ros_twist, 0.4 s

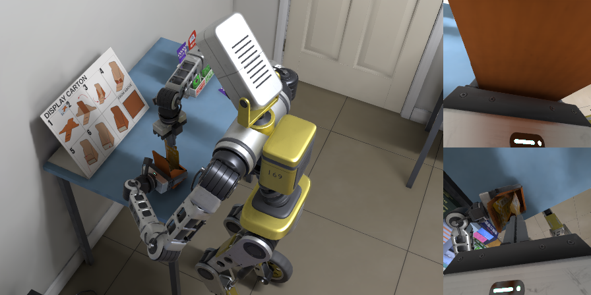R 341 13 956, 0 -1 -100, -26 -97 1, 2. L 339 2 805, -26 -93 -27, -96 26 1, 83. Base. Camera -369 1041 2363, 29 -59 -76, -88 -47 2

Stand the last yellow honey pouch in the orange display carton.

right_twist: {linear: {x: -0.002, y: -0.004, z: -0.046}, angular: {x: 0.00, y: 0.00, z: 0.00}}
right_gripper: {position: 0.000}
left_twist: {linear: {x: -0.004, y: -0.001, z: 0.000}, angular: {x: 0.00, y: 0.00, z: 0.00}}
left_gripper: {position: 0.078}
cmd_vel: {linear: {x: 0.000, y: 0.000}, angular: {z: 0.000}}
